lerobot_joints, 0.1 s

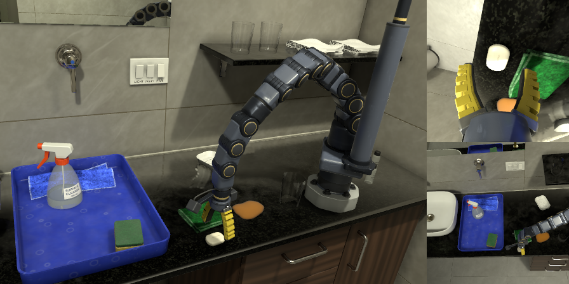R joints -29 20 -23 19 34 14 165, 274 355 867, -1 -1 -100, 85 -53 0, 61. Camera 97 1122 1462, 24 -87 -42, -95 -31 10
{"j1.pos": -29.1, "j2.pos": 19.5, "j3.pos": -22.8, "j4.pos": 19.3, "j5.pos": 34.0, "j6.pos": 14.0, "j7.pos": 165.2, "grip.pos": 70}

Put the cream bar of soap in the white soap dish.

{"j1.pos": -28.7, "j2.pos": 20.0, "j3.pos": -22.9, "j4.pos": 19.1, "j5.pos": 33.5, "j6.pos": 13.8, "j7.pos": 166.3, "grip.pos": 68}
